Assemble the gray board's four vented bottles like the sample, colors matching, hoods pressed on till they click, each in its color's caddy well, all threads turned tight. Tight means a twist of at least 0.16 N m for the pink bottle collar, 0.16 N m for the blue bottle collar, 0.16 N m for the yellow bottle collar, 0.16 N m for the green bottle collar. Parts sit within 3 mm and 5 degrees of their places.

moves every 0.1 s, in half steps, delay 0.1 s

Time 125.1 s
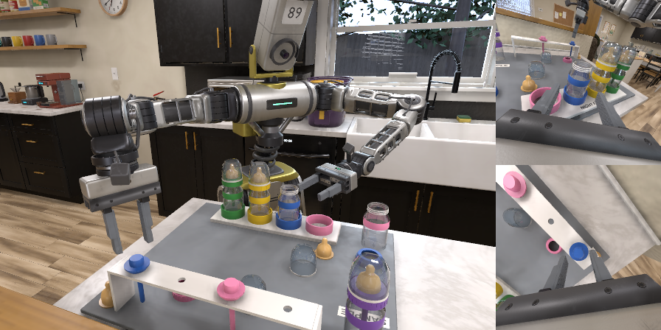C519 R449577369509599489422500438042e431535445 L537589449419517444443500582068e632547520

hold
hold
R500516500
R500532502
R500538502
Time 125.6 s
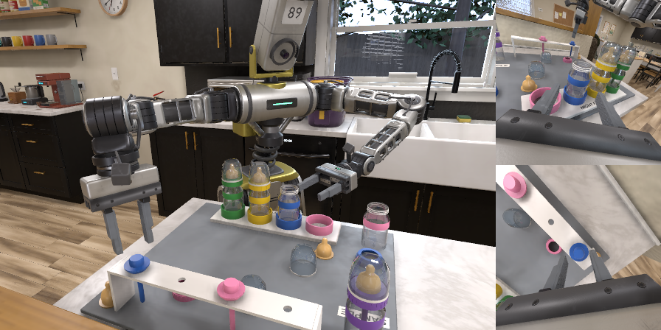C519 R449578369509599489422500438042e431536445 L537589449419517444443500582068e632547520

R500534500
R500520500
hold
hold
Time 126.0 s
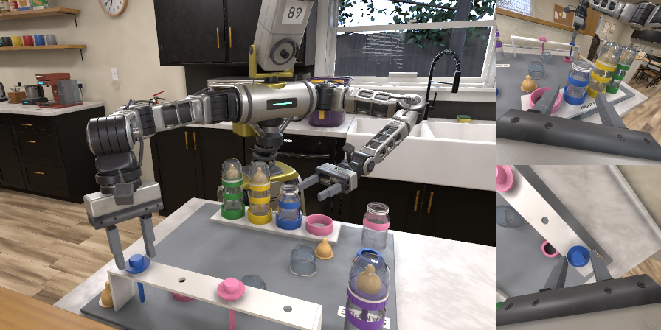C519 R449584369509599489422500438042e430538445 L537589449419517444443500582068e632547520

R500500500500500500479
hold
hold
hold
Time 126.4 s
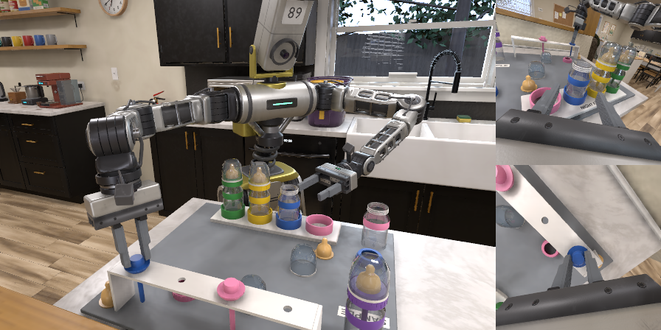C519 R449584369509599489422500438024e430538445 L537589449419517444443500582068e632547520

R500500500500500500495
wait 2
R500468500
R500434500
R502406500
R506398504
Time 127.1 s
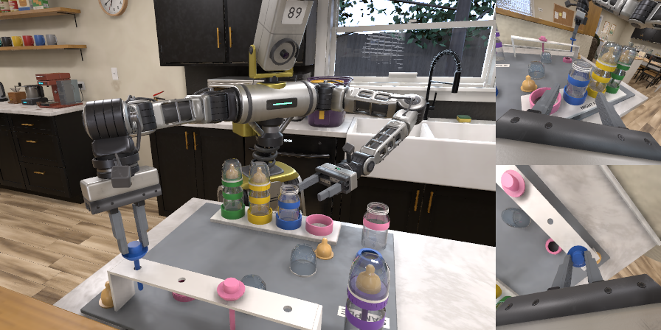C519 R449575369509599489422500438024e430536445 L537589449419517444443500582068e632547520

R528412526
R552436550
R570458568
R578474575
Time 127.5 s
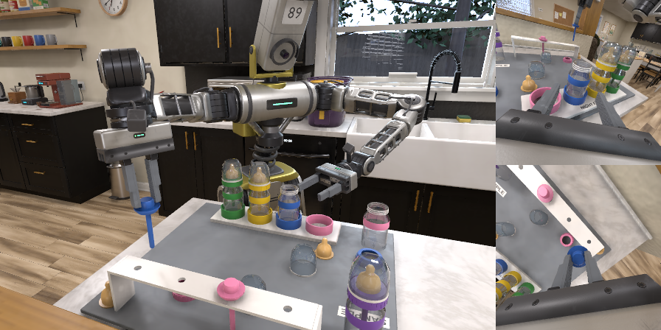C519 R457558376509599488422499438024e431530446 L537589449419517444443500582068e632547520

R581486577502500500500
R583490579
R583492581e496494504
R583494579
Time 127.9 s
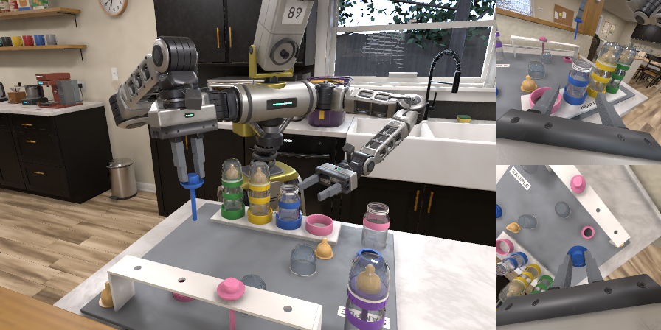C519 R474554393508599488422499438024e427531448 L537589449419517444443500582068e632547520

R583496579
R585498579
R583498579
R583500579
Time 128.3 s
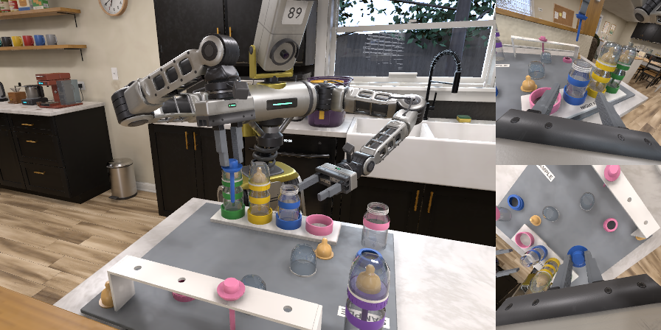C519 R492553409508599488422499438024e429529447 L537589449419517444443500582068e632547520

R583502579
R583502579e548482478
R581504579e554480478
R579508577e558478480
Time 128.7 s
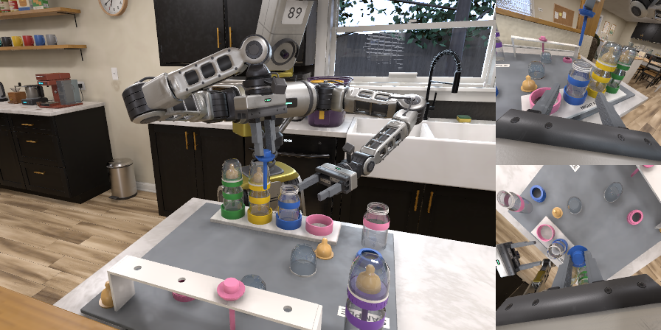C519 R510554426508599489422499438024e437527442 L537589449419517444443500582068e632547520

R570514564e556486482
R554518552
R530514530
hold
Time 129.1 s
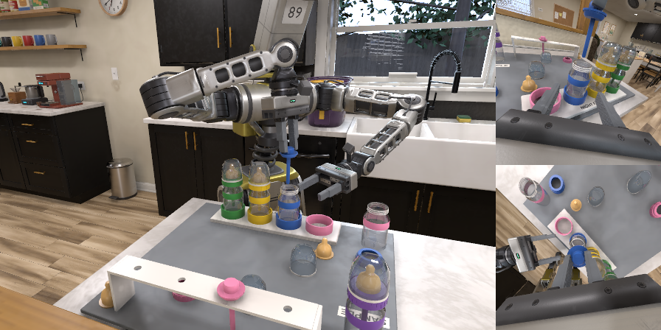C519 R523557439508599489422500438024e449523439 L537589449419517444443500582068e632547520

hold
hold
R500528498
R500560498
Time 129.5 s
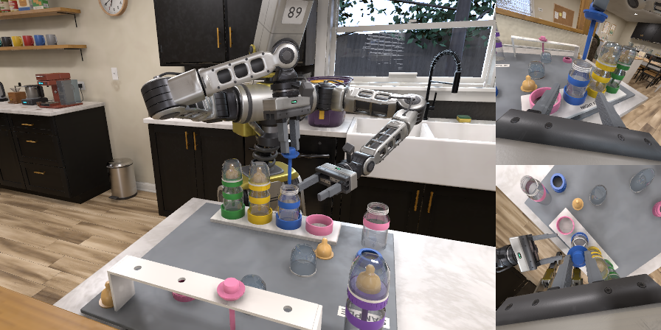C519 R523557439509599489422500438024e450524438 L537589449419517444443500582068e632547520

R500580500
R500584500
R500572500
R500552500500500500513
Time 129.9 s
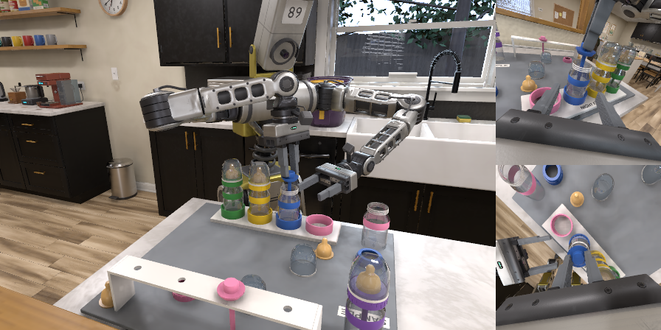C519 R523574439508599489422500438024e448531437 L537589449419517444443500582068e632547520

R500528500
hold
hold
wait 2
R484474490500498498500
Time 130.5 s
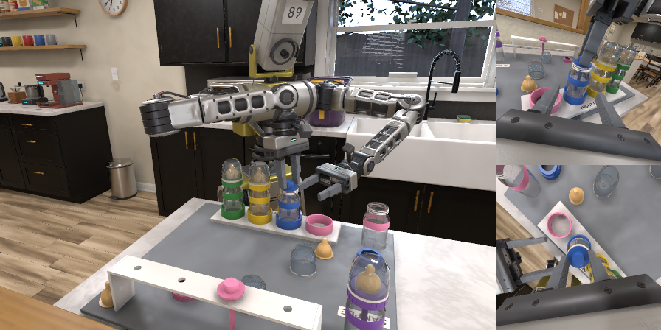C519 R523579439508599489422500438037e448534437 L537589449419517444443500582068e632547520

R466452476498494498512
R440454458498490498500
R422472443498488498500
R410488435498486498500
